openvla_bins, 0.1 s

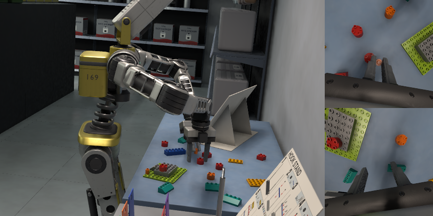R 133 192 1688, -7 97 24, 97 1 26, 55. L 145 175 1911, 12 96 -25, -93 2 -36, 14. Base. Camera 675, 7 -97 -23

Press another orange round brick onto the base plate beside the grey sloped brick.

128 128 128 128 128 128 128 112 128 120 126 150 134 0 128 128 128
